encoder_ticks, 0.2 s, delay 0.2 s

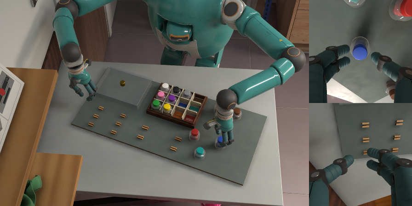R joints 104 55 -61 76 93 -97 -48, 596 -180 145, -1 8 -100, -5 100 8, 21, tips 0 -20 145, 12 19 146, -12 18 146. L joints 82 85 -58 101 -87 87 -95, 497 366 69, -1 0 -100, -66 -75 0, 35, tips 0 27 145, 12 -26 147, -12 -26 146. Torso joints 407. Base. Camera 1479 630 1577, -53 -30 -79, -45 89 -3
3234,2676,1352,2916,3105,939,1499,21,0,-20,145,12,19,146,-12,18,146,2984,3020,1390,3195,1058,3034,963,35,0,27,145,12,-26,147,-12,-26,146,407,0,0,2048

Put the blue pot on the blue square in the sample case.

3234,2676,1352,2916,3105,939,1499,22,0,-21,145,12,19,146,-12,19,146,2970,3016,1386,3199,1047,3017,966,22,0,19,145,12,-19,147,-12,-20,146,407,0,0,2048
